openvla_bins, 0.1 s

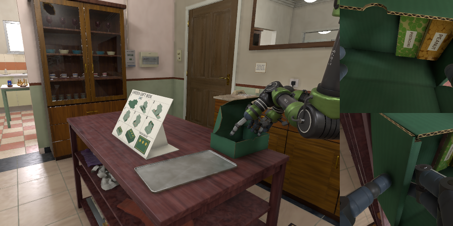R 476 107 1116, -59 79 17, -63 -33 -70, 8, tips 0 -14 145, 12 11 147, -12 11 146. L 354 85 1024, -24 75 62, -86 14 -50, 115, tips 0 67 146, 12 -66 147, -12 -65 147. Base. Camera 431, 1 -97 -24

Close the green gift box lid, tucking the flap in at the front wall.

128 128 128 128 128 128 0 128 128 128 128 128 128 128 128 128 125 136 132 126 129 126 232 128 128 128 128 128 128 128 128 128 128 128 128
